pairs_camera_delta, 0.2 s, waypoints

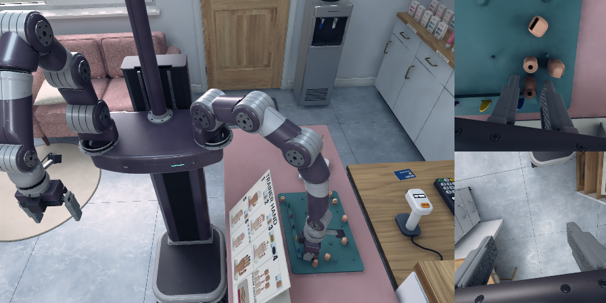R -452 171 833, 3 71 71, 100 -5 1, 94. L 292 367 1133, 2 71 71, -21 69 -69, 30. Base. Camera 1105, -3 -71 -70

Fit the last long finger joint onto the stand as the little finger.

R: position x=+0 y=-1 z=+0 rotation rx=-0.1 ry=+0.0 rz=+0.0 | L: position x=+0 y=+0 z=+0 rotation rx=+0.0 ry=-0.2 rz=-0.2 grip=-30 | base forward=+0 left=+0 turn_left=-0.1
